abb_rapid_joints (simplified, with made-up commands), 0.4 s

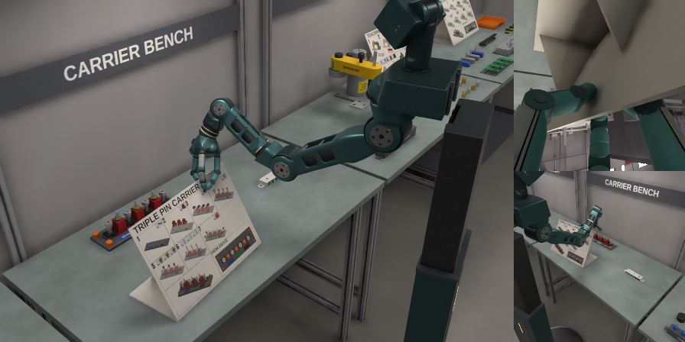R joints 3 51 77 26 -104 -148, 594 108 248, -29 59 -76, -91 7 40, 0, tips 0 -12 152, 6 3 153, -5 3 151. Torso joints 751. Base. Camera -206 1325 1174, 39 -76 -52, -89 -45 -1
MoveAbsJ [2.5,51.1,76.6,25.7,-103.7,-147.8], v10, fine, tool0;
g_MoveTo 0.0;
Set_thumb [0.0,-11.5,151.7];
Set_index [5.6,3.2,152.7];
Set_middle [-5.5,3.2,151.2];
Set_torso [751.1];
Set_base [0.0,0.0,0.0];

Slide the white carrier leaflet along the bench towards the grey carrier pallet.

MoveAbsJ [5.7,51.1,76.7,27.1,-104.9,-150.3], v80, fine, tool0;
g_MoveTo 4.6;
Set_thumb [0.0,2.8,143.7];
Set_index [-14.5,-8.2,137.8];
Set_middle [11.0,-6.3,138.8];
Set_base [0.1,0.0,0.0];
